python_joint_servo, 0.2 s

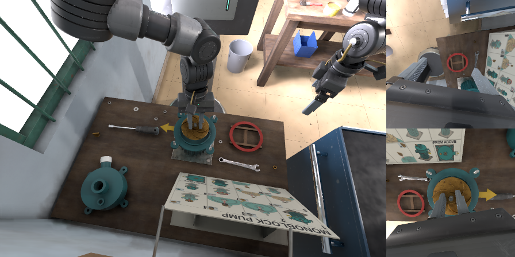R joints 107 -1 -114 115 -68 -12 21, 471 -23 187, 33 1 -94, 6 -100 1, 24. L joints 128 50 -120 127 -76 19 43, 424 337 295, 0 0 -100, 87 -50 0, 110. Torso joints 782. Base. Camera 770 -37 758, -45 1 -89, -1 100 1
right.servo_j([1.875, -0.025, -1.987, 2.007, -1.194, -0.211, 0.367])
right.gripper.move(0.024)
left.servo_j([2.238, 0.868, -2.097, 2.212, -1.324, 0.336, 0.750])
left.gripper.move(0.110)
torso.move(0.782)
base.move(0.000, 0.000, 0.000)

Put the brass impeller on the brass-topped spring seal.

right.servo_j([1.873, -0.024, -1.987, 2.014, -1.191, -0.226, 0.375])
right.gripper.move(0.039)
left.servo_j([2.238, 0.870, -2.098, 2.212, -1.324, 0.336, 0.749])
